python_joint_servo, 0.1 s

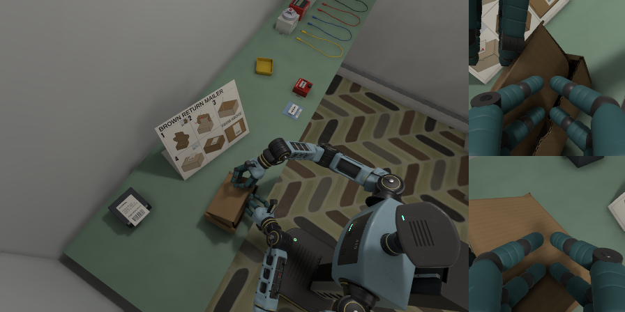R joints 65 18 -43 89 -113 76 -92, 588 25 163, 38 65 -66, 83 -55 -7, 5, tips 18 -11 131, 19 11 131, -19 11 131, -19 -9 130. L joints 75 54 -75 131 46 -55 106, 503 44 125, 67 -51 -54, -74 -50 -45, 5, tips 19 10 131, 19 -11 131, -19 -10 131, -19 11 131. Torso joints 614. Base. Camera 480 375 1094, 17 -43 -89, -86 -51 8
right.servo_j([1.142, 0.321, -0.755, 1.550, -1.971, 1.329, -1.609])
right.gripper.move(0.005)
right.move_thumb(0.018, -0.011, 0.131)
right.move_index(0.019, 0.011, 0.131)
right.move_middle(-0.019, 0.011, 0.131)
right.move_ring(-0.019, -0.009, 0.130)
left.servo_j([1.316, 0.940, -1.303, 2.284, 0.803, -0.951, 1.859])
left.gripper.move(0.005)
left.move_thumb(0.019, 0.010, 0.131)
left.move_index(0.019, -0.011, 0.131)
left.move_middle(-0.019, -0.010, 0.131)
left.move_ring(-0.019, 0.011, 0.131)
torso.move(0.614)
base.move(0.000, 0.000, 0.000)

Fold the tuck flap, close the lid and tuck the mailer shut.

right.servo_j([1.125, 0.358, -0.760, 1.644, -1.966, 1.335, -1.641])
right.move_ring(-0.019, -0.013, 0.131)
left.servo_j([1.303, 0.941, -1.312, 2.292, 0.791, -0.956, 1.863])
left.move_thumb(0.019, 0.011, 0.131)
left.move_middle(-0.019, -0.015, 0.133)
